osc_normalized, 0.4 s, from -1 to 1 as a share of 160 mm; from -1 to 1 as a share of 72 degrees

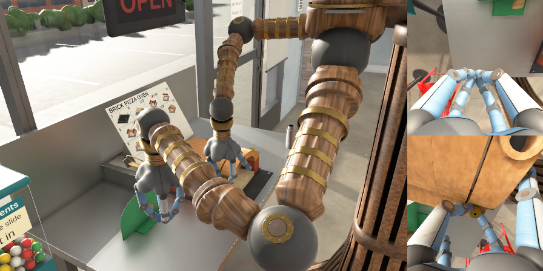R 441 139 120, 0 0 -100, -91 42 0, 22, tips 0 -21 178, 128 0 172, 1 21 178, -125 0 174. L 451 479 199, 0 0 -100, 71 -71 0, 5, tips 0 12 179, 13 0 180, 0 -12 179, -14 0 180. Base. Camera -26 1026 787, 47 -77 -43, -86 -51 -4

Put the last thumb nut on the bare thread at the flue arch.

[0.001, 0.001, 0.004, 0.000, 0.000, 0.000, 0.68, 0.000, -0.049, 0.009, 0.018, 0.001, -0.012, 0.001, 0.058, 0.010, -0.010, 0.000, -0.008, 0.000, 0.000, 0.000, 0.000, 0.000, 0.000, 0.96, 0.000, 0.000, 0.000, 0.000, 0.000, 0.000, 0.000, 0.000, 0.000, 0.000, 0.000, 0.000, 0.000, 0.000, 0.000]
